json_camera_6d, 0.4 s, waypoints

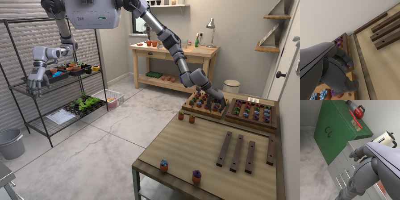R -612 -50 1003, 2 88 47, -1 47 -88, 96, tips 15 -12 123, 26 105 124, 5 106 125, -16 106 122, -40 102 103. L 384 54 1024, 9 89 44, -93 -8 35, 36, tips 15 -21 124, 23 -72 125, 5 -72 125, -11 -40 66, -27 -37 60. Base. Camera 622, -2 -89 -46
{"right": {"position": [-0.612, -0.050, 1.003], "rotation": [1.000, -0.010, -0.020, -0.013, 0.467, -0.884], "gripper": 0.096, "thumb": [0.015, -0.012, 0.123], "index": [0.026, 0.105, 0.124], "middle": [0.005, 0.106, 0.125], "ring": [-0.016, 0.106, 0.122], "little": [-0.040, 0.102, 0.103]}, "left": {"position": [0.384, 0.054, 1.024], "rotation": [-0.351, 0.441, -0.826, -0.932, -0.083, 0.352], "gripper": 0.036, "thumb": [0.015, -0.021, 0.124], "index": [0.023, -0.072, 0.125], "middle": [0.005, -0.072, 0.125], "ring": [-0.011, -0.040, 0.066], "little": [-0.027, -0.037, 0.060]}, "base": [0.000, 0.000, 0.000]}

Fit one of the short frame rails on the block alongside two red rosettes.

{"right": {"position": [-0.612, -0.050, 1.002], "rotation": [1.000, -0.010, -0.020, -0.013, 0.467, -0.884], "gripper": 0.096, "thumb": [0.015, -0.012, 0.123], "index": [0.026, 0.105, 0.124], "middle": [0.005, 0.106, 0.125], "ring": [-0.016, 0.106, 0.122], "little": [-0.040, 0.102, 0.103]}, "left": {"position": [0.385, 0.053, 1.022], "rotation": [-0.351, 0.441, -0.826, -0.933, -0.083, 0.351], "gripper": 0.036, "thumb": [0.015, -0.021, 0.124], "index": [0.023, -0.072, 0.125], "middle": [0.005, -0.073, 0.125], "ring": [-0.011, -0.040, 0.067], "little": [-0.027, -0.037, 0.060]}, "base": [0.079, 0.077, -0.098]}
